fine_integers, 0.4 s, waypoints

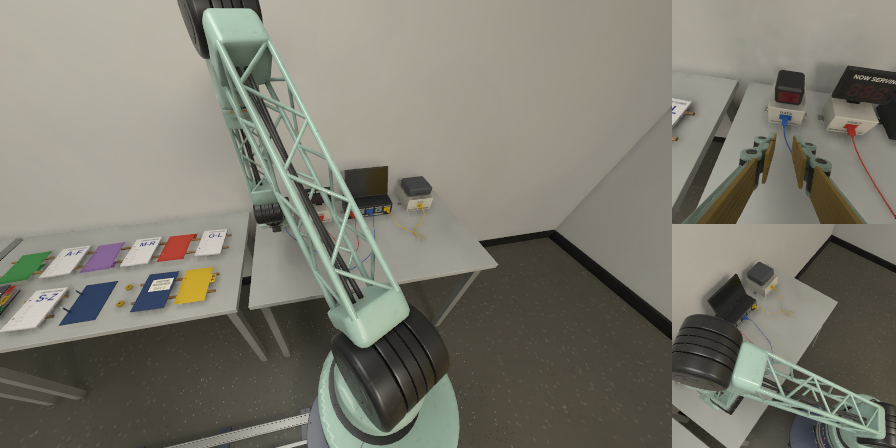R 700 -339 178, 48 -45 -76, -69 -73 0, 29. Base. Camera 28 143 911, 42 -59 -69, -81 -59 0
70049,-33883,17785,25345,-10075,9420,2875,0,0,0

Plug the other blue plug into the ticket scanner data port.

done
